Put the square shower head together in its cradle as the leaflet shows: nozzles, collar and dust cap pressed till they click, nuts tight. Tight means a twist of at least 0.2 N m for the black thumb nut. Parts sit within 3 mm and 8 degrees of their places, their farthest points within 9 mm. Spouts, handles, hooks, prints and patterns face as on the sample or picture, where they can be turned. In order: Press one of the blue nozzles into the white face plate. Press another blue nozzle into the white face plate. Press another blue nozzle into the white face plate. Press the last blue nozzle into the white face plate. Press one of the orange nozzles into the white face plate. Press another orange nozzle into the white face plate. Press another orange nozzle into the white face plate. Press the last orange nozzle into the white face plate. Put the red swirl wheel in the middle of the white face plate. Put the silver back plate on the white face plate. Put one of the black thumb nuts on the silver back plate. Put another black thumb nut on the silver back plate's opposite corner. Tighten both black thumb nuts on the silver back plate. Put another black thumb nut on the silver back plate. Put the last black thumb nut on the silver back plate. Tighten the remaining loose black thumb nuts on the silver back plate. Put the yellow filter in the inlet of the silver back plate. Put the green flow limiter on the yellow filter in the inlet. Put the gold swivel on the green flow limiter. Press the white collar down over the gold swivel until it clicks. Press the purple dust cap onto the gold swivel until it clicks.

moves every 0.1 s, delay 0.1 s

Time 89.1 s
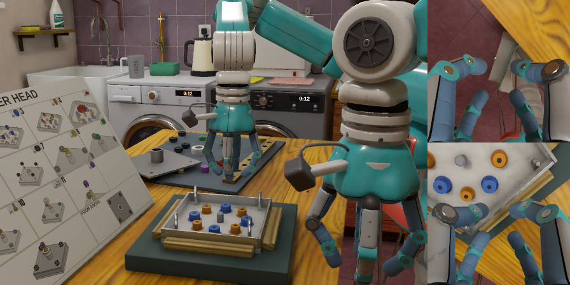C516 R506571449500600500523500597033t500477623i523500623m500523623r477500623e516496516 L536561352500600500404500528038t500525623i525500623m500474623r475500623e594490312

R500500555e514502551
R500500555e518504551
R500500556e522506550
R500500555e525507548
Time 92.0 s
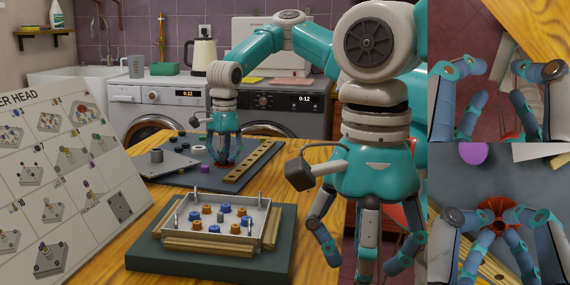C516 R505591528500600500523500597015t500486621i514500622m500514621r486500622e552512577 L536561352500600500404500528038t500525623i525500623m500474623r475500623e594490312

R500490500
R501481500
R501469499
R501459495
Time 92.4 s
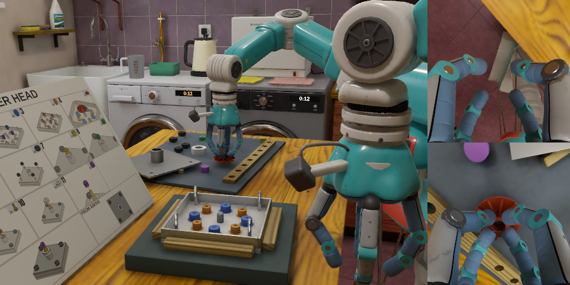C516 R505586528500600500523500597014t500486621i514500622m500514621r486500621e554512578 L536561352500600500404500528038t500525623i525500623m500474623r475500623e594490312

R500459482e495488493
R500467468e483484486
R499480457
R498492451
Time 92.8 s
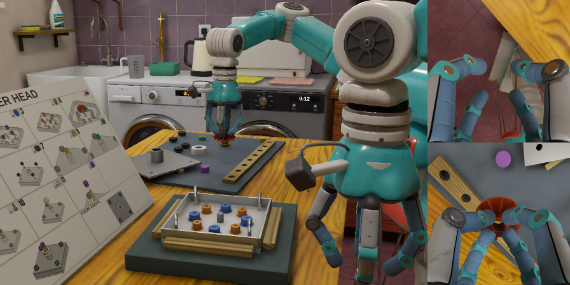C516 R505570518500600500523500597014t500486621i514500622m500514621r486500621e552507575 L536561352500600500404500528038t500525623i525500623m500474623r475500623e594490312

R498498449
R498498447
R498498448e467486461
R499498449e470487458
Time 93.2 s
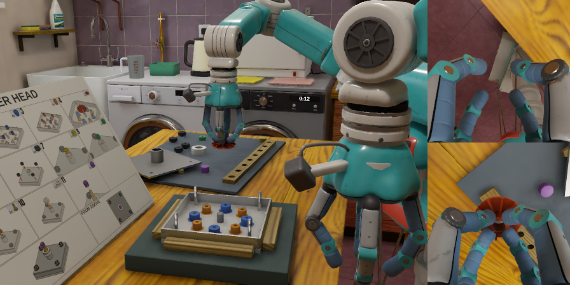C516 R504570495500600500523500597014t500486621i514500622m500514621r486500621e536501562 L536561352500600500404500528038t500525623i525500623m500474623r475500623e594490312

R499498448e472490457
R498498448e474494455
R498498449e478495454
R498498448e481496452
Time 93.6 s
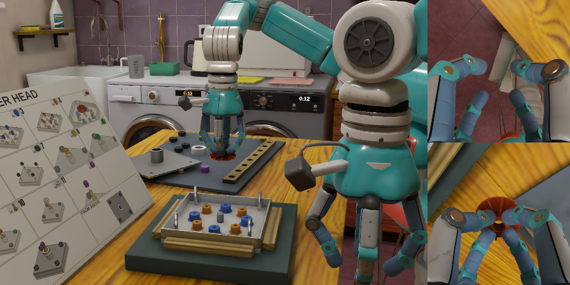C516 R503570473500600500523500597014t500486621i514500622m500514621r486500621e524497543 L536561352500600500404500528038t500525623i525500623m500474623r475500623e594490312

R498498449
R498498448
R499498448
R499499449
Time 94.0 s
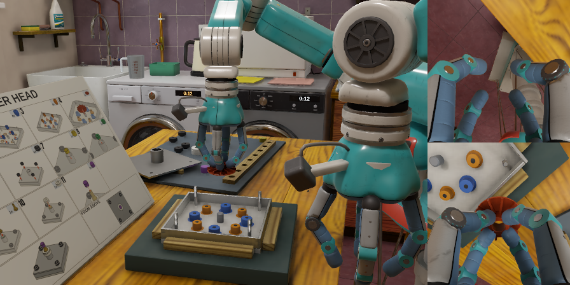C516 R502569450500600500523500597014t500486621i514500622m500514621r486500621e517496522 L536561352500600500404500528038t500525623i525500623m500474623r475500623e594490312

R499502452
R499506459
R499512474
R500515489e498507487
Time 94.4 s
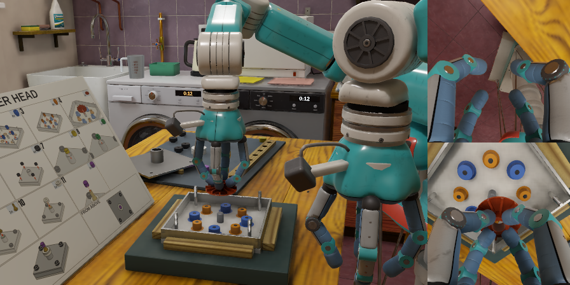C516 R501572431500600500523500597014t500486621i514500622m500514621r486500621e514499502 L535561352500600500404500528038t500525623i525500623m500474623r475500623e594490312

R500510498e499503496
Re500500499
hold
hold
R501500501
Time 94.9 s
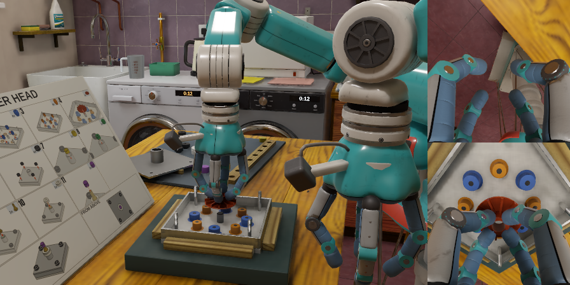C516 R501576429500600500523500597014t500486621i514500622m500514621r486500621e514501499 L536561352500600500404500528038t500525623i525500623m500474623r475500623e594490312

R501502500
R501504500
R500504500
R500504501
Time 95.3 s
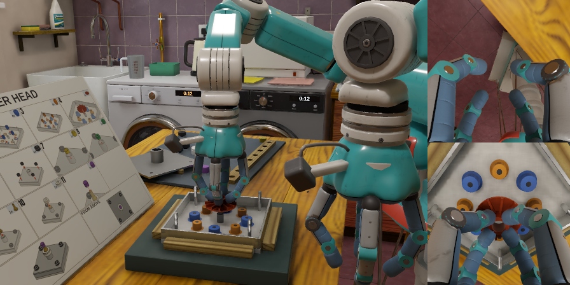C516 R501577429500600500523500597014t500486621i514500622m500514621r486500621e514502498 L536561352500600500404500528038t500525623i525500623m500474623r475500623e594490312

R500505501
R501505500
R501504500
R501504500
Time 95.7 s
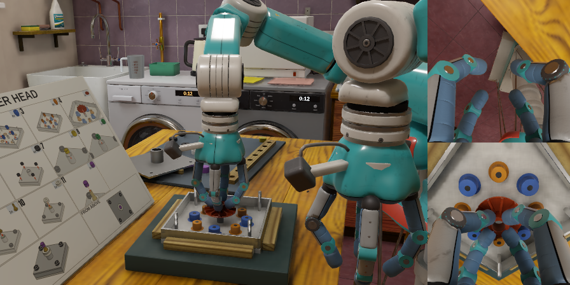C516 R501580429500600500523500597014t500486621i514500622m500514621r486500621e513503498 L535561352500600500404500528038t500525623i525500623m500474623r475500623e594490312

R501504500
R501505500
R501504500
R501504501
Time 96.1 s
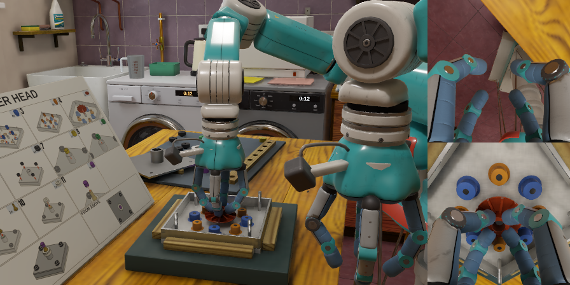C516 R501582430500600500523500597014t500486621i514500622m500514621r486500621e513504498 L536561352500600500404500528038t500525623i525500623m500474623r475500623e594490312

R500504500
R500504500
R501502500
hold
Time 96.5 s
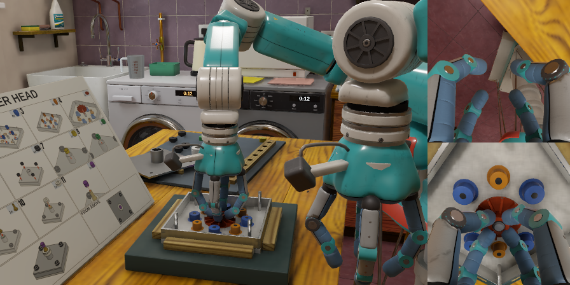C516 R501585430500600500523500597014t500486621i514500622m500514621r486500621e512505497 L535561352500600500404500528038t500525623i525500623m500474623r475500623e594490312

hold
R501498500t500515491i478500486m500478487r522500486
R501497500t500506497i491500496m500491496r509500496
Rt500499500i501500500m500501500r499500500
Rt500498500i502500500m500502500r498500500
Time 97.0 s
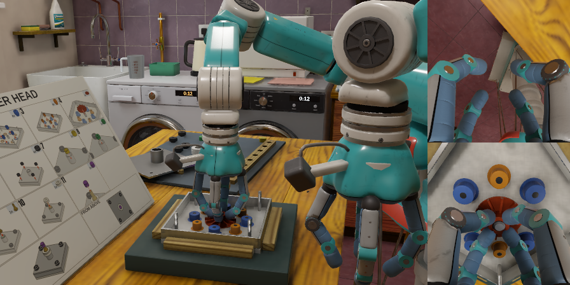C516 R501584430500600500523500597016t500486622i514500622m500514622r486500622e512505497 L535561352500600500404500528038t500525623i525500623m500474623r475500623e594490312

Rt500497500i503500500m500503500r497500500
R500497500t500497500i503500500m500503500r497500500
R500490500
R501482501t500497500i503500500m500503500r497500500
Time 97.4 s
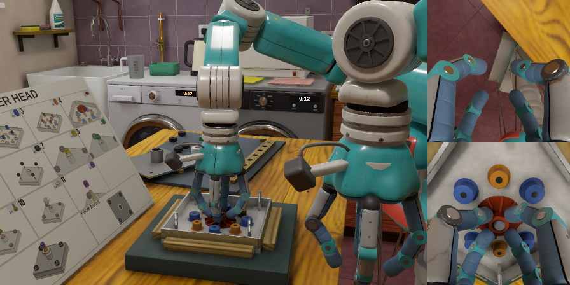C516 R501584430500600500523500597022t500482622i518500622m500518622r482500622e512505497 L535561352500600500404500528038t500525623i525500623m500474623r475500623e594490312

R501479501t500497501i504500501m500503501r497500501
R501480501t500497501m500503501r497500501
R501487500m500503501r497500501
R501494500
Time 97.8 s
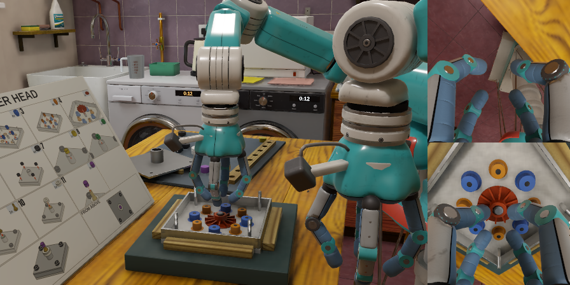C516 R501576430500600500523500597029t500479623i521500623m500521623r479500623e513502499 L536561352500600500404500528038t500525623i525500623m500474623r475500623e594490312

Rt500499500i501500500
hold
R501498500t500495500i505500500m500504500r496500500
R500492503t500493500i507500500m500506500r494500500
R498485507500502500500i506500500m500506500r494500500
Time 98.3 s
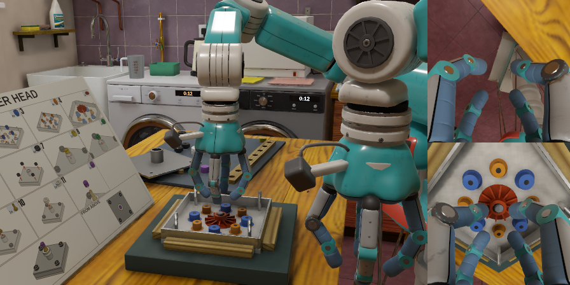C516 R501575430500600500523500597035t500476623i524500623m500524623r476500623e514501499 L536561352500600500404500528038t500525623i525500623m500474623r475500623e594490312

R493487519500508500500
R489493531500514500500
R485498540500517500500
R484499543500519500500e504495535
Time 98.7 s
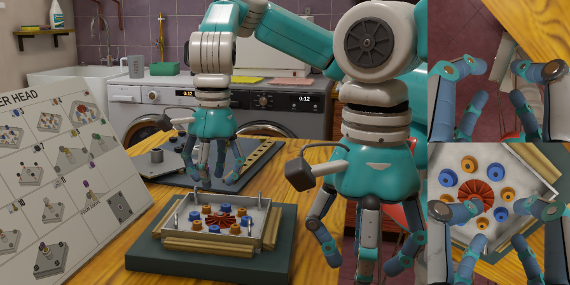C516 R497571439500600500536500593044t500471623i529500623m500529623r471500623e514499506 L536561352500600500404500528038t500525623i525500623m500474623r475500623e594490312

R484499544500519500500e506495535
R483498543500518500500e506497534
R483499543500518500500
R484500543500518500500
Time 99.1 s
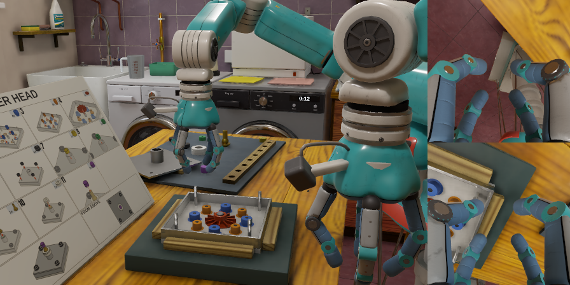C516 R489571458500600500561500579044t500471623i529500623m500529623r471500623e516497522 L536561352500600500404500528038t500525623i525500623m500474623r475500623e594490312

R484500544500519500500
R483499544500519500500
R483499544500518500500
R483499543500518500500
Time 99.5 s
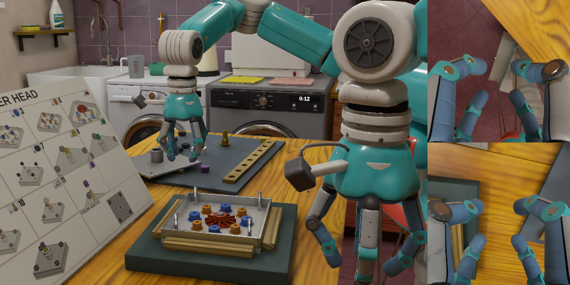C516 R482571477500600500580500560044t500471623i529500623m500529623r471500623e520498535 L536561352500600500404500528038t500525623i525500623m500474623r475500623e594490312

R483499543500518500500e510502521
R483499543500519500500e510501518
R483499543500519500500
R484500543500518500500
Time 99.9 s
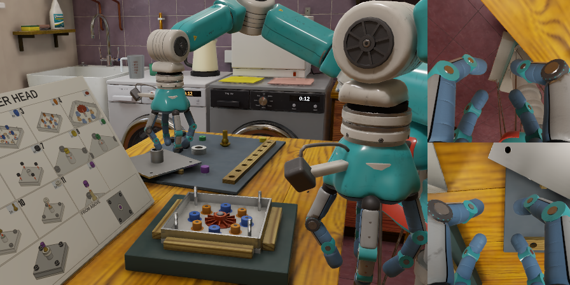C516 R474572496500600499594500535044t500471623i529500623m500529623r471500623e524499545 L536561352500600500404500528038t500525623i525500623m500474623r475500623e594490312

R483500544500518500500
R483499542500518500500
R484499540501518500500
R486501537501516500500
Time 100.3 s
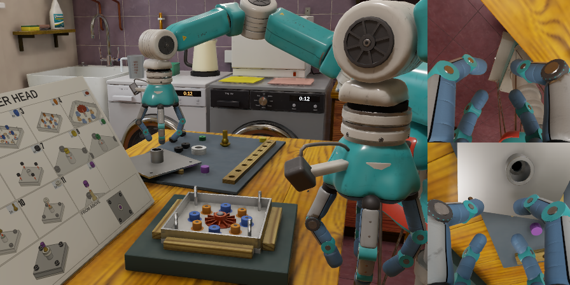C516 R466572515500600499600500508044t500471623i529500623m500529623r471500623e527502552 L536561352500600500404500528038t500525623i525500623m500474623r475500623e594490312

R491506525500510500500
R496511513500505500500
R498508504
R500502501
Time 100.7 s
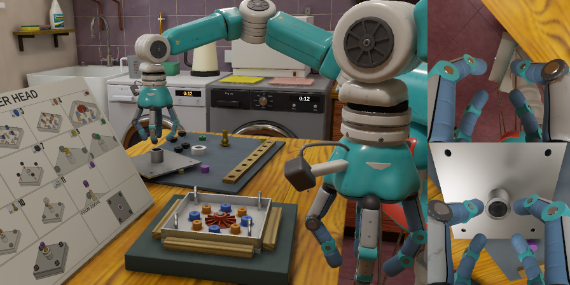C516 R462576524500600500600500495044t500471623i529500623m500529623r471500623e527505554 L536561352500600500404500528038t500525623i525500623m500474623r475500623e594490312

hold
hold
R501504499
R500510499
R500514500e497503498
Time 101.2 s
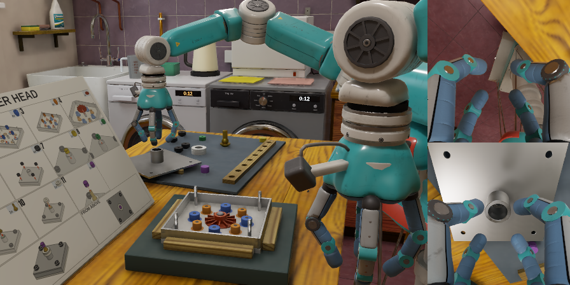C516 R462577524500600500600500495044t500471623i529500623m500529623r471500623e527506554 L536561352500600500404500528038t500525623i525500623m500474623r475500623e594490312

R500514500t500503500i496500500m500496500r504500500e497503498
R501513500t500504500i495500500r505500500e498503499
R501511500i495500500m500495500r505500500
R501505500t500504500i495500500m500495500r505500500
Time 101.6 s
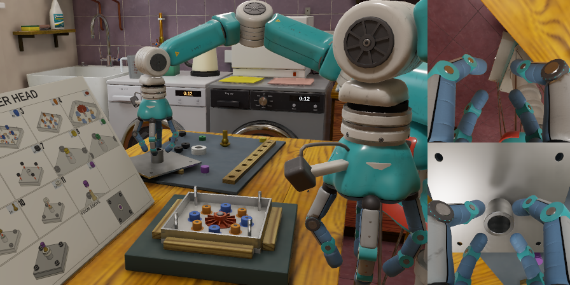C516 R462583524500600500600500495040t500473623i526500623m500526623r474500623e525507553 L536561352500600500404500528038t500525623i525500623m500474623r475500623e594490312

Rt500504500i495500500m500495500r505500500
Rt500504500i495500500m500495500r505500500
Rt500504500i495500500m500495500r505500500
Rt500504501i499500500m500495500r501500500
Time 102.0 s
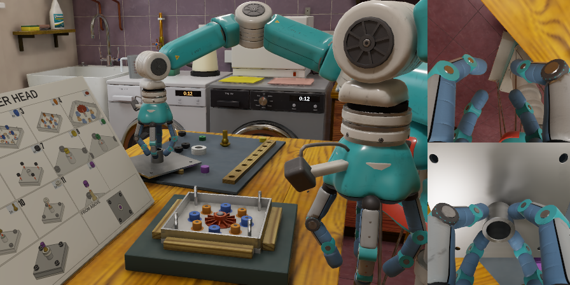C516 R462585524500600500600500495030t500478623i521500623m500521623r479500623e525508553 L536561352500600500404500528038t500525623i525500623m500474623r475500623e594490312

Rt500507497i487500494m500488495r513500494
Rt500522486i466500476m500467477r534500476
Rt500534472i454500455m500455455r546500455
Rt500536468i454500448m500454448r547500448
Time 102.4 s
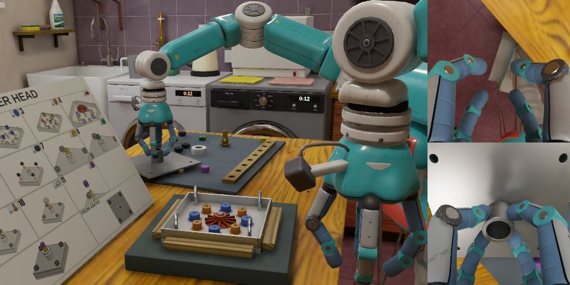C516 R462585524500600500600500495025t500480623i519500623m500519623r481500623e525508553 L535561352500600500404500528038t500525623i525500623m500474623r475500623e594490312

Rt500535470i454500450m500455450
Rr546500450
hold
hold
R500497500
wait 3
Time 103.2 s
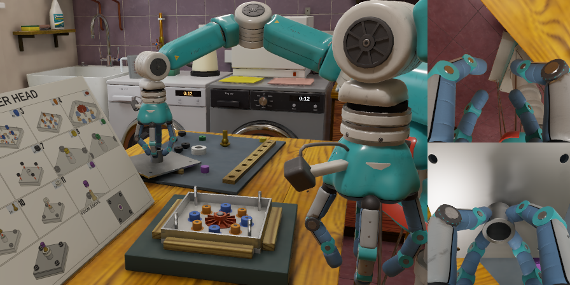C516 R462585524500600500600500495024t500482621i519500622m500518622r482500622e525508553 L535561352500600500404500528038t500525623i525500623m500474623r475500623e594490312

R501488500
R501476500
R502461500
R504452498
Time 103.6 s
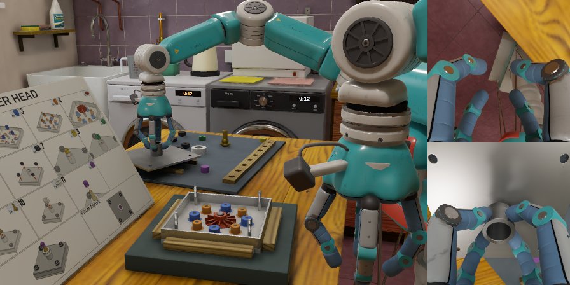C516 R462579524500600500600500495024t500482621i519500622m500518622r482500622e526507554 L535561352500600500404500528038t500525623i525500623m500474623r475500623e594490312

R513455487500497501500
R525467475500494500500
R534482467500493500500
R538493462500492500500e508488500
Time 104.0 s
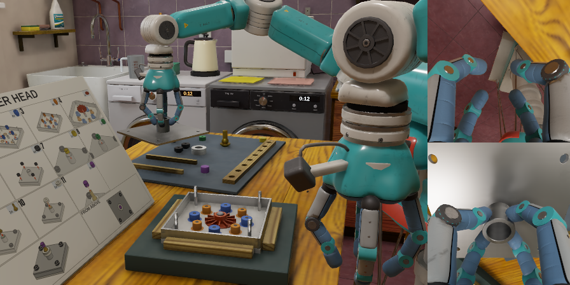C516 R469563517500600500600500501024t500482621i519500622m500518622r482500622e530500555 L535561352500600500404500528038t500525623i525500623m500474623r475500623e594490312

R539498459500491500500e505489497
R539498458500491500500e501490493
R536498456500491500500e497490488
R533498455500490500500e493490482
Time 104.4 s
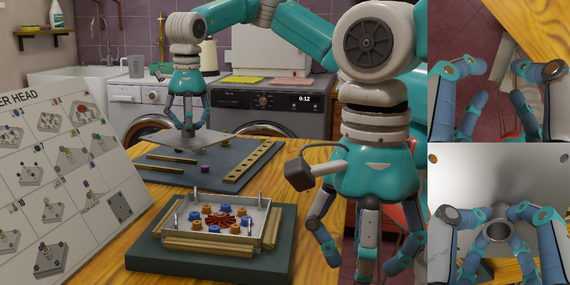C516 R485563499499600500599501513024t500482621i519500622m500518622r482500622e533496554 L535561352500600500404500528038t500525623i525500623m500474623r475500623e594490312

R529498451500490500500e489489475
R524497450500491500500e486490469
R519497447500491500500e484491462
R515498446500490499500e483493457
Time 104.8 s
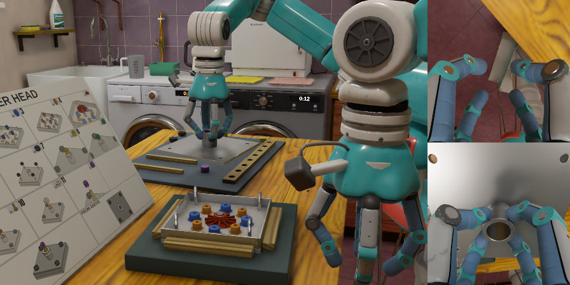C516 R497563478499600500596501527023t500482621i519500622m500518622r482500622e528491544 L535561352500600500404500528038t500525623i525500623m500474623r475500623e594490312

R510498445500490500500e484495453
R506498445499491500500e486498452
R503497444499491500500
R501497444500491500500
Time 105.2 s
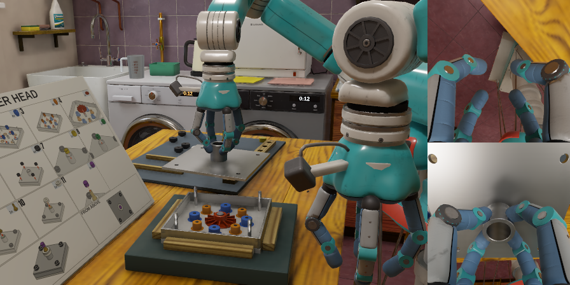C516 R501563454500600500591500541023t500482621i518500622m500518622r482500622e522489524 L536561352500600500404500528038t500525623i525500623m500474623r475500623e594490312

R501499446500491500500
R501501451500492500500
R501508467499495500500
R501513485
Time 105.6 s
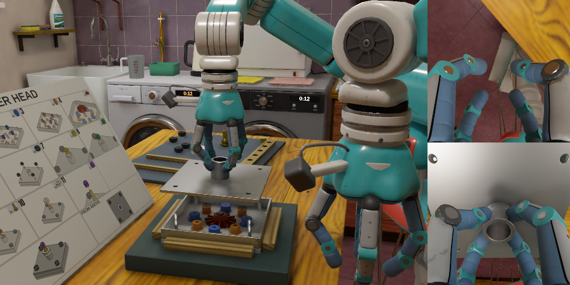C516 R501564432500600501586499552023t500482621i518500622m500518622r482500622e518492502 L535561352500600500404500528038t500525623i525500623m500474623r475500623e594490312

R500509496
R500502500500500501500
hold
hold
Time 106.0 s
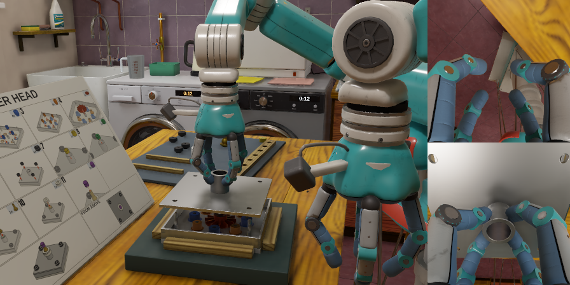C516 R501568429500600500585500552023t500482621i518500622m500518622r482500622e517495498 L535561352500600500404500528038t500525623i525500623m500474623r475500623e594490312

hold
R501497500
R502498500
R502501500500499500500
R502503500i454501451m500455449r546501450
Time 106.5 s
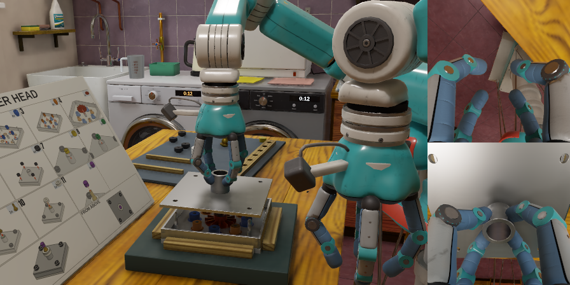C516 R501568429500600500585500552023t500482621i518500622m500518622r482500622e517495498 L535561352500600500404500528038t500525623i525500623m500474623r475500623e594490312

R501504501500499500500
R501504501
R501503501
R502503500
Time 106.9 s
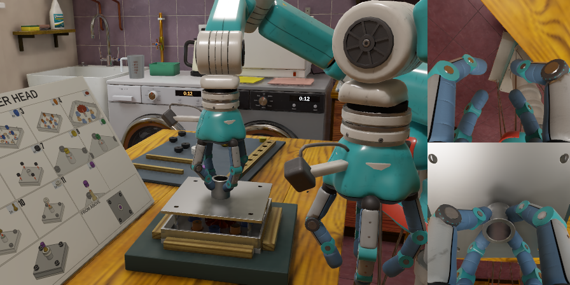C516 R501571430500600500584500554023t500482621i518500622m500518622r482500622e517496498 L535561352500600500404500528038t500525623i525500623m500474623r475500623e594490312

R501503500
R501504500
R501505500
R501505500i454501451r545501451
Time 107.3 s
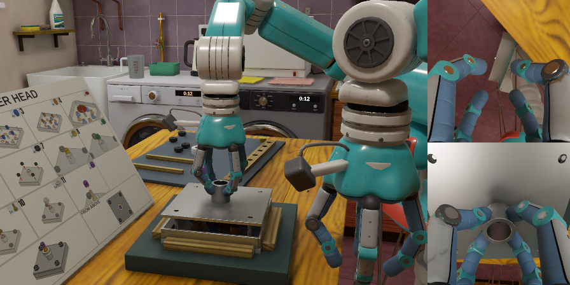C516 R501573430500600500584500554023t500482621i519500622m500518622r482500622e516497498 L536561352500600500404500528038t500525623i525500623m500474623r475500623e594490312

R501503500
R501503500
R501503500
R501503500
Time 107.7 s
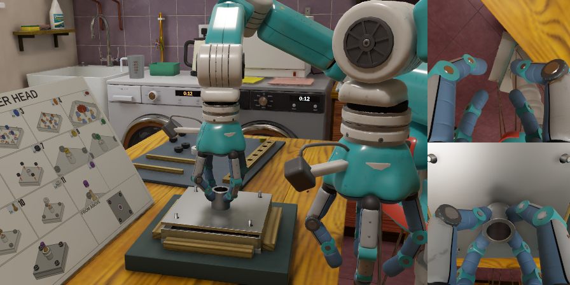C516 R501576430500600500584500553023t500482621i519500622m500518622r482500622e516498497 L535561352500600500404500528038t500525623i525500623m500474623r475500623e594490312

R501501500
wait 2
Rt500524485i465501475m500465474r535501475
R501497500t500504498i493500497m500492497r507500497
Rt500499500i501500500m500501500r499500500
Rt500498500i502500500m500502500r498500500
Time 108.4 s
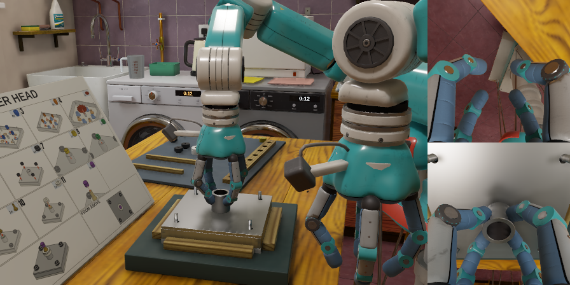C516 R501577429500600500585500553025t500481622i519500623m500519622r481500622e515499497 L535561352500600500404500528038t500525623i525500623m500474623r475500623e594490312

Rt500497500i502500500m500503500r498500500
Rt500495500i506500500m500506500r494500500
Rt500494501i507500500m500507500r493500500
Rt500496501i505500500m500505500
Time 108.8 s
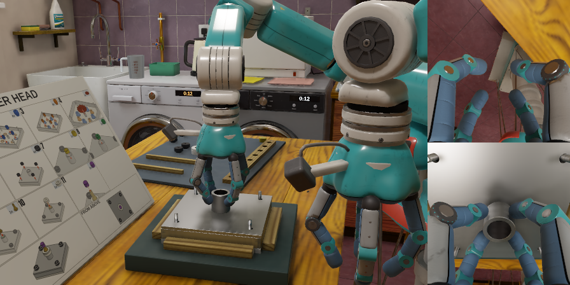C516 R501576429500600500584500554035t500476622i524500623m500524623r476500623e515498497 L536561352500600500404500528038t500525623i525500623m500474623r475500623e594490312

R501499501
R501500501t500499500
Rt500499500
hold
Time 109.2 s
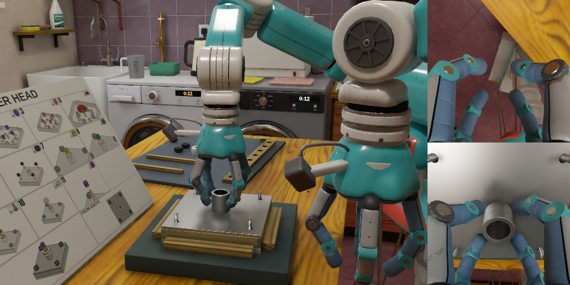C516 R501577430500600500584500554042t500472623i528500623m500528623r472500623e515498497 L536561352500600500404500528038t500525623i525500623m500474623r475500623e594490312

hold
R501489501
R500480504500499500500t500502500i498500500m500498500r502500500e505489505
R498476516500495500500t500510497i486500495m500486495r514500495
R496478530500490500500t500502500i498500500m500498500r502500500
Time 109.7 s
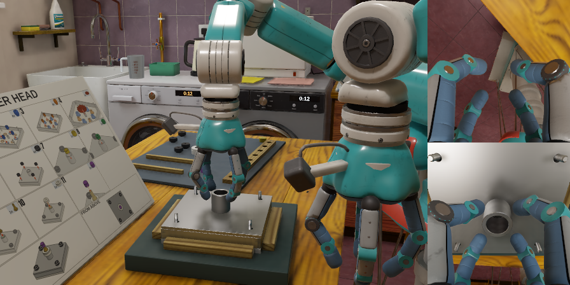C516 R501573430500600500584500554042t500472623i528500623m500527623r472500623e516496498 L535561352500600500404500528038t500525623i525500623m500474623r475500623e594490312

R492487542500486500500t500512495i483500493m500483493r517500493
R490496550500484500500t500496501i505500502m500505502r495500502
R490501553500484500500
R490501553500484500500t500493503m500510504r491500504
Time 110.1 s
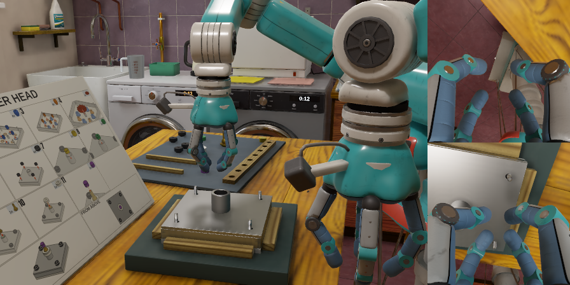C516 R498568447500600500573500569021t500481620i516500619m500516619r484500619e517494515 L536561352500600500404500528038t500525623i525500623m500474623r475500623e594490312

R490501553501483500500e509505545
R489501553501483500500e512505543
R489501553500483500500e514508543
R490501553500483500500e516510541
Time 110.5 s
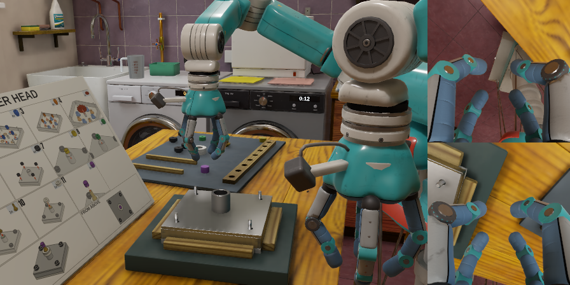C516 R492568470500600500553500585038t500474623i525500623m500525623r475500623e520497535 L536561352500600500404500528038t500525623i525500623m500474623r475500623e594490312

R490501553500483500500e517510538
R490501552501483500500e518510535
R489501552501483500500e519510532
R489501553500483500500e520510529
